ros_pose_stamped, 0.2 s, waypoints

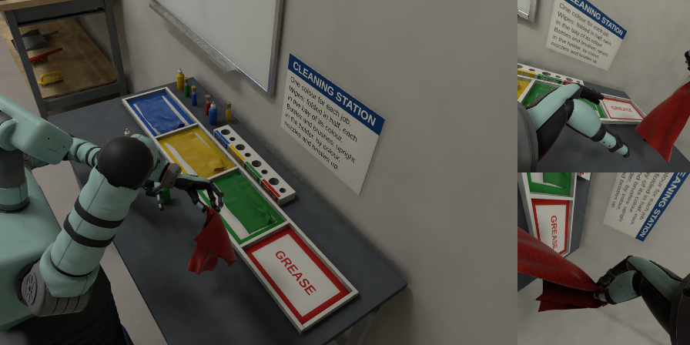R 455 -203 301, -1 -90 -43, 100 -1 1, 2, tips 12 32 105, 18 44 106, 3 49 105. L 453 -7 162, 0 -95 -31, -100 1 0, 81, tips 12 10 103, 18 -89 104, 3 -89 105. Base. Camera 104 -780 1066, 47 56 -68, 80 -59 7
right_pose: {position: {x: 0.4546, y: -0.2034, z: 0.3012}, orientation: {x: 0.604, y: 0.592, z: -0.377, w: 0.378}}
right_gripper: {position: 0.0017}
right_thumb: {thumb_x: 0.0119, thumb_y: 0.0319, thumb_z: 0.1048}
right_index: {index_x: 0.0175, index_y: 0.0436, index_z: 0.1056}
right_middle: {middle_x: 0.0030, middle_y: 0.0490, middle_z: 0.1049}
left_pose: {position: {x: 0.4529, y: -0.0070, z: 0.1617}, orientation: {x: 0.570, y: -0.575, z: 0.415, w: 0.415}}
left_gripper: {position: 0.0806}
left_thumb: {thumb_x: 0.0124, thumb_y: 0.0104, thumb_z: 0.1033}
left_index: {index_x: 0.0182, index_y: -0.0889, index_z: 0.1043}
left_middle: {middle_x: 0.0033, middle_y: -0.0892, middle_z: 0.1051}
base: {forward: 0.0000, left: 0.0000, turn_left: 0.000}

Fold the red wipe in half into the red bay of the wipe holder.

right_pose: {position: {x: 0.4548, y: -0.2033, z: 0.3017}, orientation: {x: 0.628, y: 0.578, z: -0.372, w: 0.364}}
right_gripper: {position: 0.0000}
right_thumb: {thumb_x: 0.0127, thumb_y: 0.0346, thumb_z: 0.1043}
right_index: {index_x: 0.0176, index_y: 0.0407, index_z: 0.1048}
left_pose: {position: {x: 0.4532, y: -0.0070, z: 0.1622}, orientation: {x: 0.570, y: -0.575, z: 0.414, w: 0.415}}
left_gripper: {position: 0.0773}
left_thumb: {thumb_x: 0.0124, thumb_y: 0.0044, thumb_z: 0.1043}
left_index: {index_x: 0.0172, index_y: -0.0829, index_z: 0.1053}
left_middle: {middle_x: 0.0033, middle_y: -0.0822, middle_z: 0.1051}
